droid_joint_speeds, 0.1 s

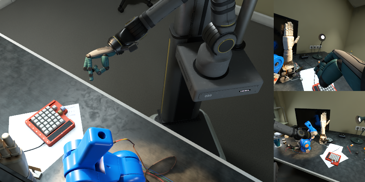R joints 83 4 -2 122 123 21 -89, 196 -485 1073, 61 -34 -71, -18 -94 30, 0, tips 18 37 68, 14 40 105, 5 37 63. Torso joints 541. Camera 839 -455 1753, -63 11 -77, 17 98 0

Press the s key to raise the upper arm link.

[-0.15, 0.75, -0.27, -0.54, 0.49, 0.03, -0.83, 1.00, 0.000, 0.000, 0.000, 0.000, 0.000, 0.000, 0.000, 0.000, 0.000, 0.000]
